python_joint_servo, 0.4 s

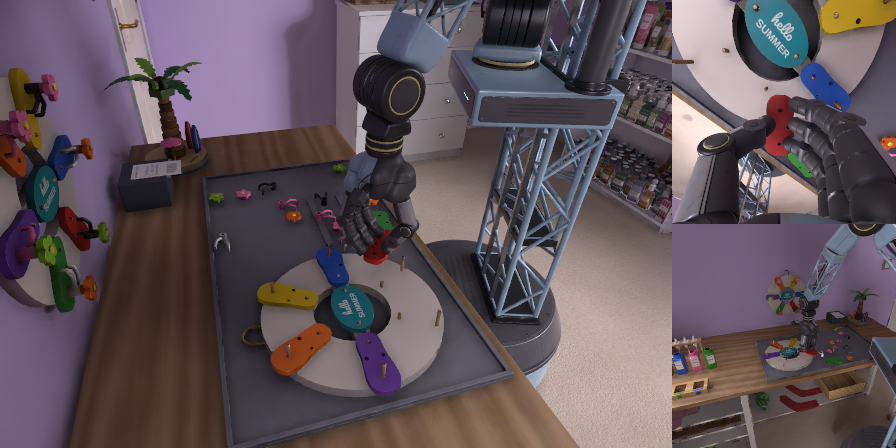R joints -77 41 -24 114 30 31 60, 377 507 100, 0 0 -100, 89 -46 0, 16, tips 0 -23 175, 30 15 178, 0 16 179, -30 9 175. Torso joints 517. Camera 416 1153 579, 5 -82 -57, -100 -6 1
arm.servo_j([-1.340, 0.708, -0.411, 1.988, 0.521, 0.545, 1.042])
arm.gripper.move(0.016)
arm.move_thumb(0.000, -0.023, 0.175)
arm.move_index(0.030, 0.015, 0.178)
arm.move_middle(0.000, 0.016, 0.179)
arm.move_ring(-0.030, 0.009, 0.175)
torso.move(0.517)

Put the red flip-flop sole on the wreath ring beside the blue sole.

arm.servo_j([-1.422, 0.727, -0.451, 1.967, 0.571, 0.568, 1.235])
arm.gripper.move(0.002)
arm.move_thumb(0.000, -0.008, 0.169)
arm.move_index(0.030, 0.006, 0.175)
arm.move_middle(0.000, 0.005, 0.175)
